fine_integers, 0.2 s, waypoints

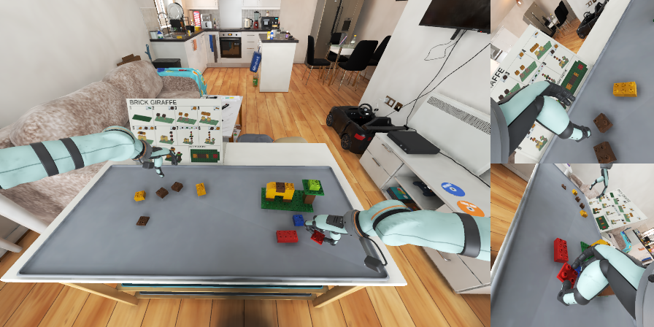R 398 -215 62, 0 0 -100, 60 80 0, 16, tips 14 19 91, 14 58 92, 5 37 55. L 622 282 124, 0 0 -100, -93 37 0, 55, tips 12 -5 104, 18 -73 106, 3 -74 105. Base. Head 0 31. Camera 188 0 554, 73 0 -68, 0 -100 0
39836,-21518,6189,-9946,-29777,-24,1621,1390,1879,9080,1443,5819,9183,530,3701,5482,62236,28196,12377,-17689,25951,-25,5534,1235,-544,10426,1762,-7322,10550,291,-7354,10488,0,0,0,-16,5492

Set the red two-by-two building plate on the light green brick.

42092,-21886,8458,-12266,-28923,-46,168,1373,2144,8942,1511,5277,8963,528,3702,5470,62270,28182,12346,-17691,25954,-22,5538,1242,-554,10429,1681,-7340,10542,293,-7368,10489,-4,15,2,-19,5489
